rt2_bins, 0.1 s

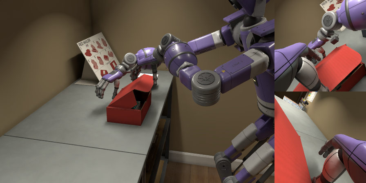R 721 -44 877, 22 29 -93, 64 68 36, 65, tips 15 7 124, 21 87 125, 4 87 125, -12 88 122. L 536 -5 982, 9 -8 -99, -90 42 -12, 87, tips 15 4 125, 21 -98 126, 4 -98 126, -13 -99 122. Base. Camera 529 1144 1385, 4 -93 -37, -100 -4 0

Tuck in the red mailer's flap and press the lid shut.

0 128 128 128 128 128 128 83 128 128 128 128 128 128 128 128 128 128 128 128 132 127 126 133 139 135 23 128 127 129 128 128 128 128 128 128 128 128 128 128 128 128
